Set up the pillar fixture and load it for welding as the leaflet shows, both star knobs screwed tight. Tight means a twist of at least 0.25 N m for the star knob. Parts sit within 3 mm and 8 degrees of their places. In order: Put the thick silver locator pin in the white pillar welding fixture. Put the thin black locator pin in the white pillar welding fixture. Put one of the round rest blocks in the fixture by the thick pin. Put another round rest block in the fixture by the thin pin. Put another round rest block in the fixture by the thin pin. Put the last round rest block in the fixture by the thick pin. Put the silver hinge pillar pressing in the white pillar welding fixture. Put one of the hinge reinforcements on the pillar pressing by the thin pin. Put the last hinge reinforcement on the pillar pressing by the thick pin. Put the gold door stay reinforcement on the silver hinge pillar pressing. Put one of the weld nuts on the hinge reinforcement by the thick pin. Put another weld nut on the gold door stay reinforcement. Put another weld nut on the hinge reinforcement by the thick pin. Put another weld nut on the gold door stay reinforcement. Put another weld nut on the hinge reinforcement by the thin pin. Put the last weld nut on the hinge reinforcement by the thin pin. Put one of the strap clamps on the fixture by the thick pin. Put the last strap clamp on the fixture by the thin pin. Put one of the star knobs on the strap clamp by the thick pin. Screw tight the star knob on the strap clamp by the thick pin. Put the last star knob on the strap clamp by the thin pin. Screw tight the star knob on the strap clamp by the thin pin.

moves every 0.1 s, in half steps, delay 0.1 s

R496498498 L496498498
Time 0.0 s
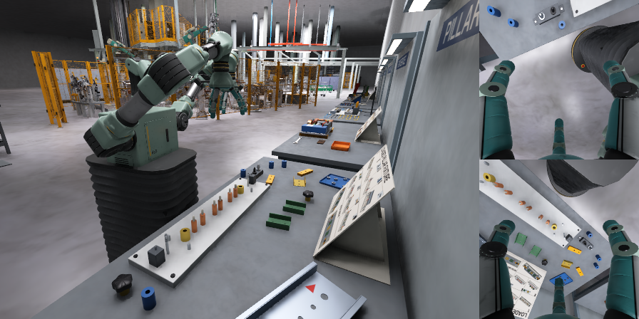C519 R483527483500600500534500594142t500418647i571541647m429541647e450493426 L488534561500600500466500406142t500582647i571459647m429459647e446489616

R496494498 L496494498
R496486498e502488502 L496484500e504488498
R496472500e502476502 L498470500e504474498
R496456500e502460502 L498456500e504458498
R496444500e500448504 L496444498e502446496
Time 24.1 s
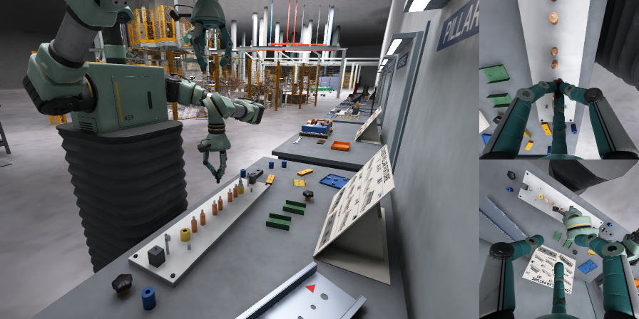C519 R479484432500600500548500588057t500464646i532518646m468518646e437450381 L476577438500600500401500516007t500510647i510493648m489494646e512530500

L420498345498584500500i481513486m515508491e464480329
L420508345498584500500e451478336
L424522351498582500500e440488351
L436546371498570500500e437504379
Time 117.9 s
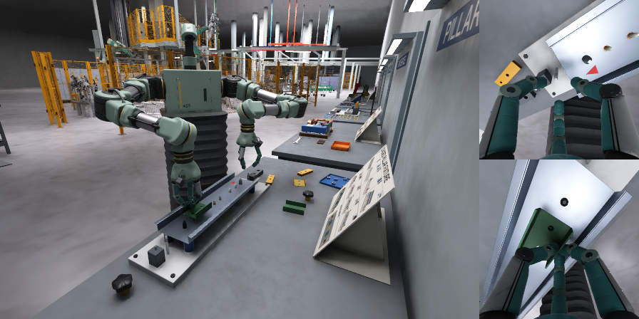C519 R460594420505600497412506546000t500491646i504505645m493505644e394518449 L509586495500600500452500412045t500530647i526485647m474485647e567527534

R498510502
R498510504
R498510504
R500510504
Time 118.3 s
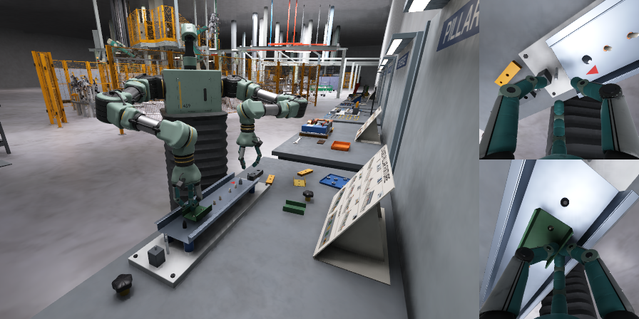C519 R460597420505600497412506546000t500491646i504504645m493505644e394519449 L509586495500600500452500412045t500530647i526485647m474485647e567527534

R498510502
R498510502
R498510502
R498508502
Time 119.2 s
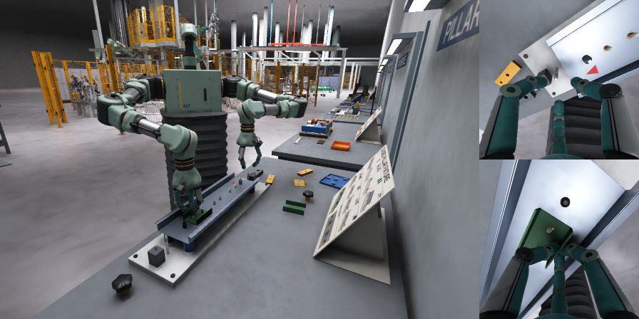C519 R460599420505600497412506546000t500491646i504505645m493505644e394521449 L509586495500600500452500412045t500530647i526485647m474485647e567527534

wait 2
Rt500517490i481487484m518489487
Rt500506497i493495495m507496496
Rt500499500i501500500m499500500
Rt500498500i502501500m498501500
Rt500497500i502501500m497501500
R498498502500500502500t500497500i503502500m497502500
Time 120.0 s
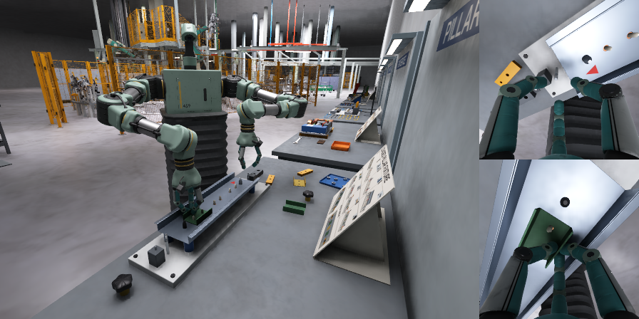C519 R460599420505600497412506546006t500488646i506506646m490506644e394521449 L509586495500600500452500412045t500530647i526485647m474485647e567527534

Rt500494500i509504500m496502501
Ri509503501m496502502
Rm496501502
Ri503500501m497501501
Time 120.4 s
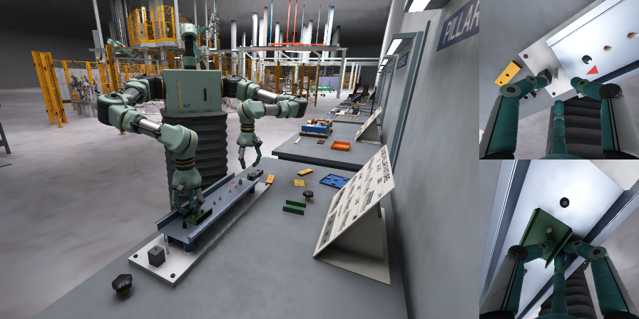C519 R460599420504600497412505546018t500482646i514509646m486508646e395521449 L509586495500600500452500412045t500530647i526485647m474485647e567527534

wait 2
R500494502
R500480502
R498464502
R498450504
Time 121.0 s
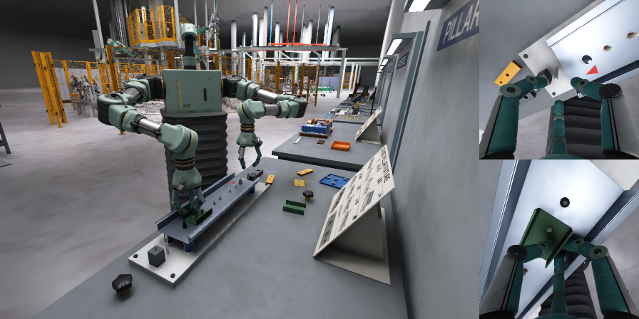C519 R460598420504600497412505546020t500482646i515509647m485509646e395519449 L509586495500600500452500412045t500530647i526485647m474485647e567527534

R498448504
R498462504
hold
R498492502
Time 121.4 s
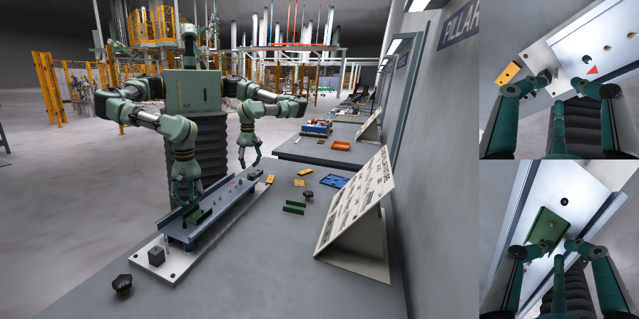C519 R460591420504600497412505546020t500482646i515509647m485509646e393515448 L509586495500600500452500412045t500530647i526485647m474485647e567527534

hold
hold
R486480501500504500500t500491500i508504500m492505500 L517486489t500499499i498501499m502502499
R466464497500508500500t500483500i515508500m485509500 L538478473500498500500t500495499i493504498m507504498
R427456490502516500500t500477500i520512500m480512500 L575488446500496500500t500497500i497502500m504502500
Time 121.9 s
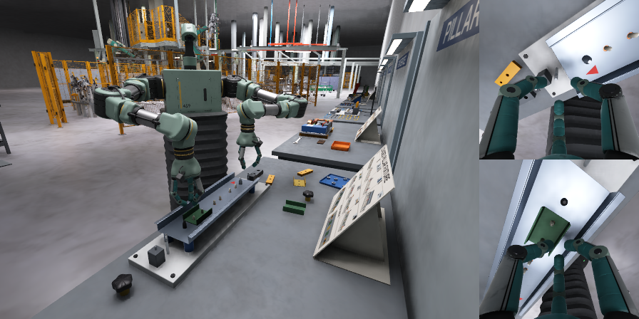C519 R459590420504600497412505547028t500477646i519511647m481511646e392514448 L510586494500600500452500412043t500529646i525485646m475485647e568525534

R391464483502522500500t500484500i515509500 L602512424500494500500t500496500i497502500m503502500
R361474479504528502500 L624534408500492500500t500496499i495503498m505503498
R349482478504532502500 L634544400498492500500t500499500i499500500m501500500
R345482476504534504500 L638546401498492500500t500497499i496502498m505503498
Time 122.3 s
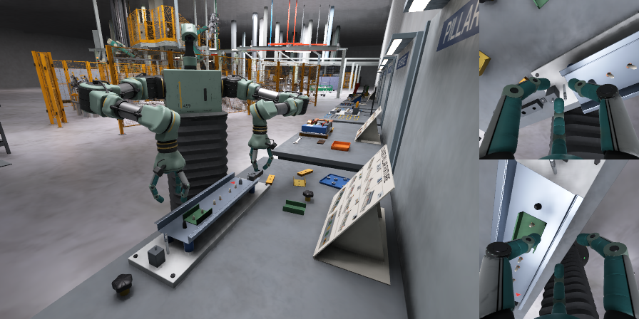C519 R439584416503600498420504560068t500458647i536521647m464521646e375510449 L530589480500600501455501411030t500524646i519489645m481489645e570524537

R345484476504534504500 L636548403498494500500t500502501i502499501m498499501
R347486478504532504500 L628548410498494500500t500498499i497502499m503502499
R357494481502530504500 L613548419498494498500t500501501i502499502m497498502
R387510485502524502500 L583546440
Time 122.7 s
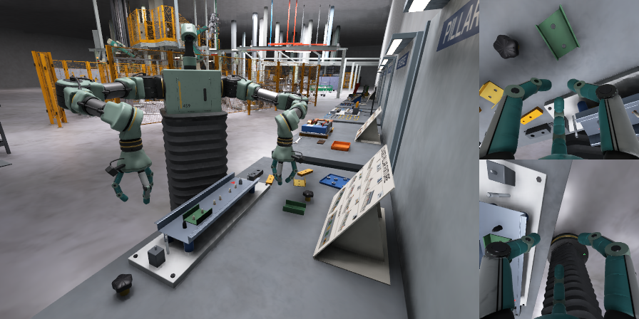C519 R417582412501600499431501572069t500458647i537521647m463521646e357508454 L549596466499600501458500409028t500523646i519489645m482489645e567526532

R423524490502518502500 L551542462
R458524495 L526534482
L511524493
hold
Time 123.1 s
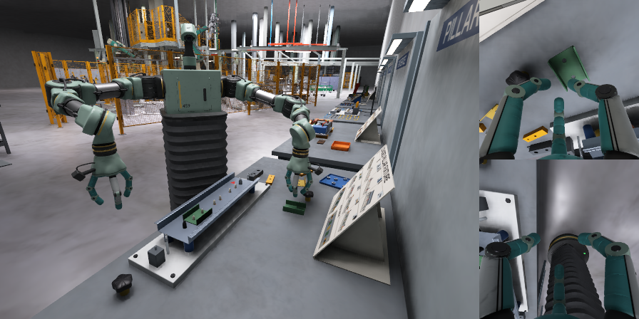C519 R404586410501600500438500579069t500458647i537521647m463521646e352510456 L558603459500600500460500408032t500524647i521488647m479488647e563529528

hold
hold
hold
hold
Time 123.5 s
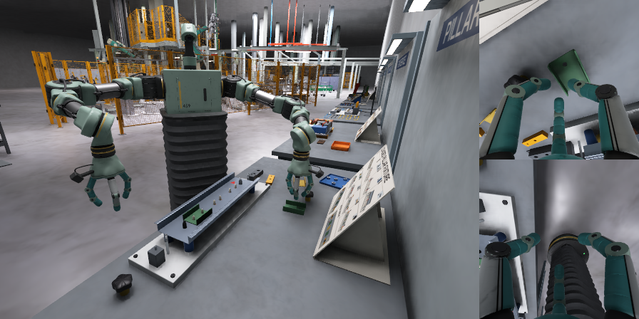C519 R403586410500600500439500579069t500458647i537521647m463521646e352510456 L559604459500600500460500409032t500524647i521488647m479488647e563529528

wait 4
R502496504 L498496504
hold
hold
R502498504
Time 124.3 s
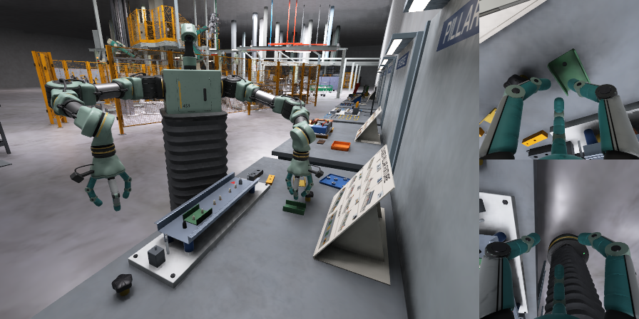C519 R404586410500600500439500579069t500458647i537521647m463521646e352510456 L559604459500600500460500409032t500524647i521488647m479488647e563529528

hold
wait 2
R500496502 L500520506500498502500t500495500i495503500m505503500
L499542510
L499558512t500495500i495503500m505503500
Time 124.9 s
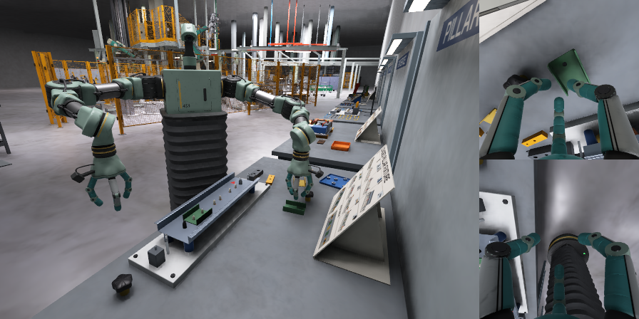C519 R404586410500600500439500579069t500458647i537521647m463521646e352510456 L558607459500600500460500408025t500521647i518490647m482489647e562531528

L499554508t500495500i495503500m505503500
L500536504t500495500i495503500m505503500
Lt500495500i495503499m506503499
L498504502t500495500i495503499m506503499
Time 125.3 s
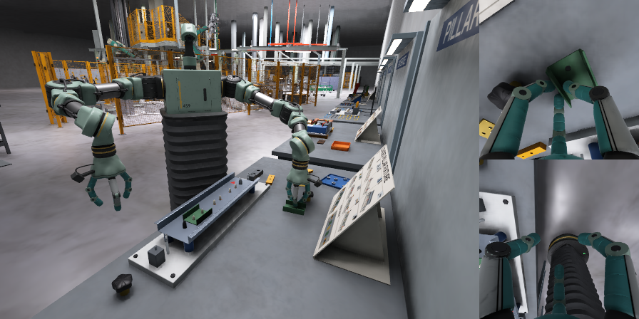C519 R404586410500600500439500579069t500458647i537521647m463521646e352510456 L559614460499600500460500408013t500515647i512493647m488493647e561535528

Lt500495500i499501500m505503500
Lt500495500m504503500
Lm505503500
Lt500498499i498501499m502502499
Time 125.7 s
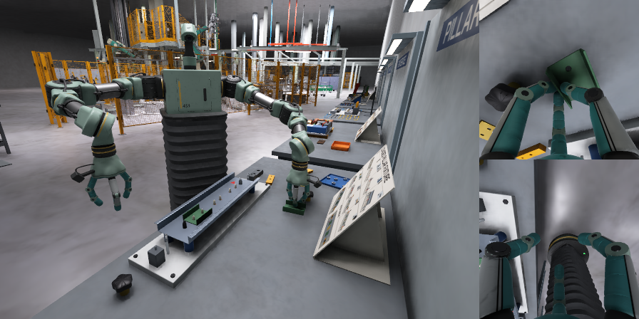C519 R404586410500600500439500579069t500458647i537521647m463521646e352510456 L558615460500600500460500408006t500510647i511494647m492494648e561535528

Lt500490494i487508492m512509491
Lt500481488i476514483m522515482
Lt500476484i473516478m527518476
Lm525517477
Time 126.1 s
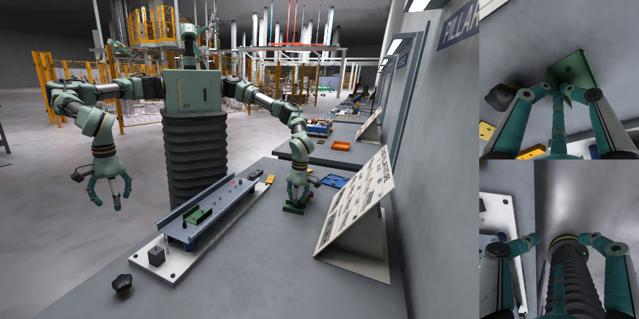C519 R404586410500600500439500579069t500458647i537521647m463521646e352510456 L558615460500600500460500408000t500509646i506495644m495496646e561535528

Lm526517476
hold
Lm526517477
L500482504
L500460504
L498422504500502500500
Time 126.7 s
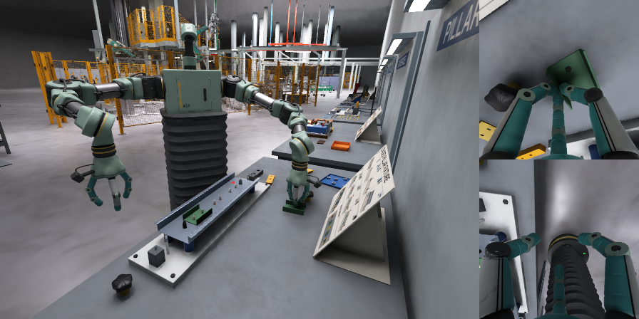C519 R404586410500600500439500579069t500458647i537521647m463521646e352510456 L558613460500600500461500408000t500509646i506495644m495495645e561534528

L490384503500508500500
L474364504500524500500
L451368508500546500500e516432497
L427400510500566500500
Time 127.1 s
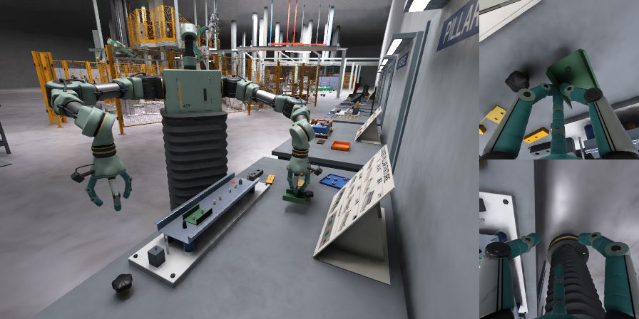C519 R404586410500600500439500579069t500458647i537521647m463521646e352510456 L555594460500600500451500413000t500509646i506495644m495495645e566523530

L409442511502582500500
L397474508502590500500
L391492507502594500500
L389496505500594502500
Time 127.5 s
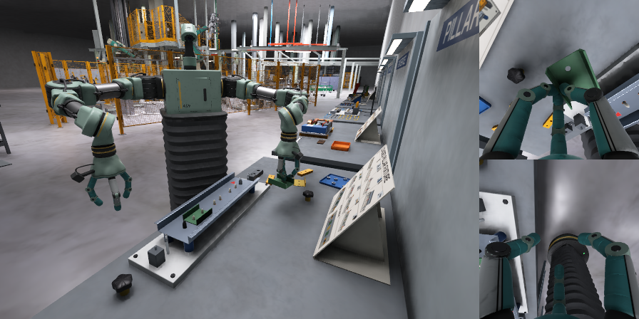C519 R404586410500600500439500579069t500458647i537521647m463521646e352510456 L540587461500600501416501446000t500509646i506495644m495495645e564518527

L387496505500594502500
L383496505500594502500
L381496505500596500500
L379498502500594500500
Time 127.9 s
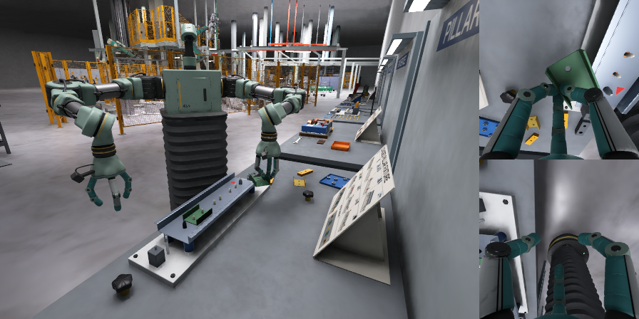C519 R404586410500600500439500579069t500458647i537521647m463521646e352510456 L523587461500600501400500491000t500509646i506495644m495495645e559516519

L381502503500590500500
L398510502500576502500
L425518504500556502500
L456522504500534502500
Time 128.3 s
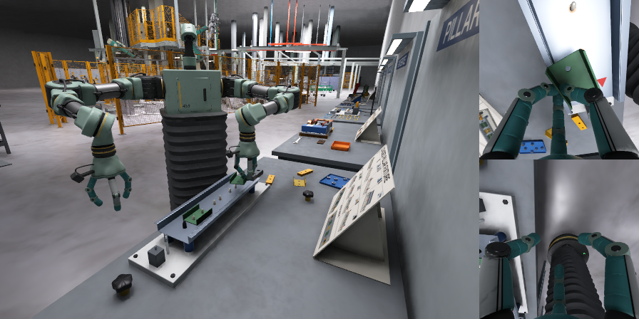C519 R404586410500600500439500579069t500458647i537521647m463521646e352510456 L503589461501600500409500542000t500509646i506495644m495495645e551515511

L480520504
L494512504
L498504504
hold
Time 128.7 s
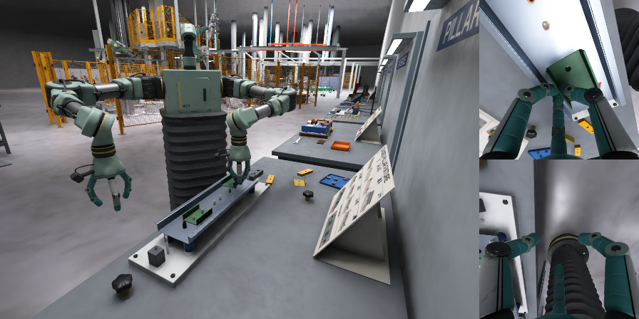C519 R404586410500600500439500579069t500458647i537521647m463521646e352510456 L500592461500600500413500549000t500509646i506495644m495495645e549517510

hold
hold
hold
hold
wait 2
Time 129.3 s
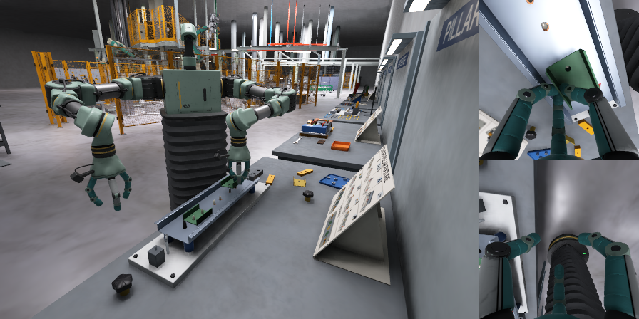C519 R404586410500600500439500579069t500458647i537521647m463521646e352510456 L500592461500600500413500549000t500509646i506495644m495495645e549517510

hold
L504498502
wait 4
L500498504502500502500
L502502502502500504500
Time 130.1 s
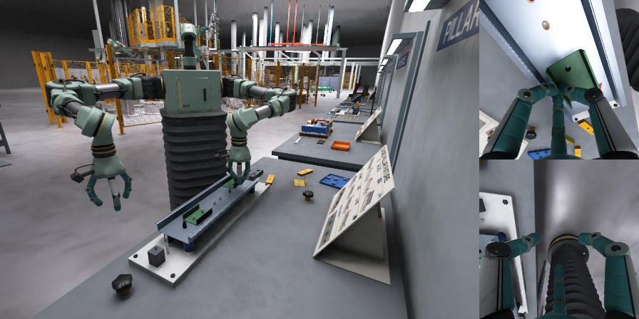C519 R404586410500600500439500579069t500458647i537521647m463521646e352510456 L500592461500600500413500548000t500509646i506495644m495495645e549517510

L504506502504500506500
L504510502504500506500
L504510502
L502510502
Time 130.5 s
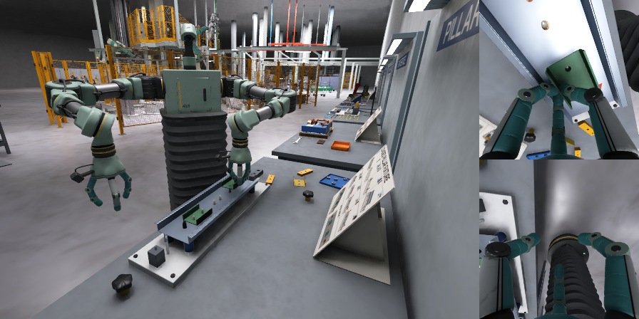C519 R404586410500600500439500579069t500458647i537521647m463521646e352510456 L501594461497600502413497548000t500509646i506495644m495495645e549519510

L502510504
L500510504
L502512504
L502510502
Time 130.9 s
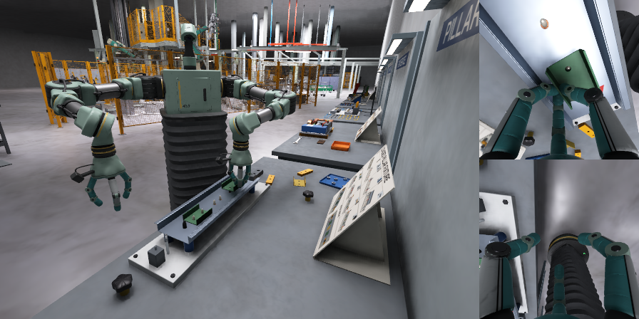C519 R404586410500600500439500579069t500458647i537521647m463521646e352510456 L501596461497600503413496548000t500509646i506495644m495496645e549520510

L502512502e494520500
L502510502
L502512502
L502510502
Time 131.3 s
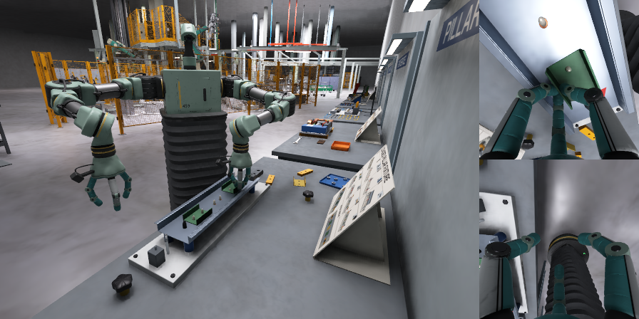C519 R404586410500600500439500579069t500458647i537521647m463521646e352510456 L501598461497600503413496548000t500509646i506495644m495496645e549523511

L502508502
L502504502
L502496502
hold
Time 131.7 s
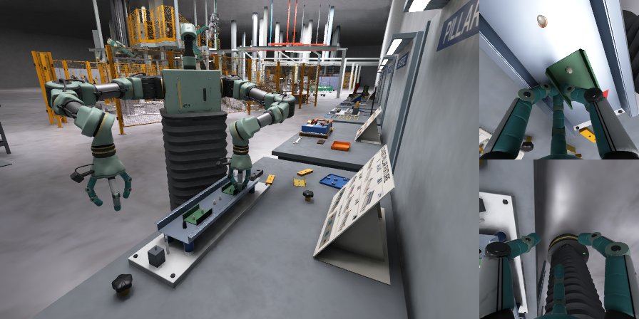C519 R404586410500600500439500579069t500458647i537521647m463521646e352510456 L501600461497600503413496548000t500509646i505496644m495496645e549524511

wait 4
L502498502t500479487i478514482m524515480
Lt500490495i489507493m512507492
Lt500501500i501500500m499500500
Lt500502500i501499500m499499500
Lt500502500i502499500m498499500
L500498504t500503499i503498499m497498499
Lt500509500i509495501m490495500
